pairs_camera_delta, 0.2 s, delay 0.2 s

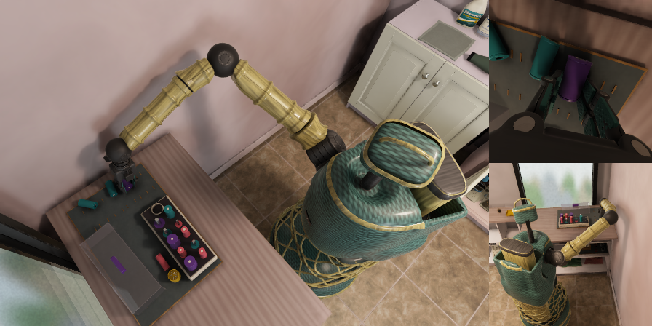R -480 86 1269, -18 57 80, 73 -47 50, 37. Base. Camera 1212, 3 -47 -88

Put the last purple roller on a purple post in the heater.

position x=+14 y=-7 z=-43 rotation rx=-6.7 ry=+2.7 rz=+5.4 grip=-8 | base forward=+0 left=+0 turn_left=+0.0
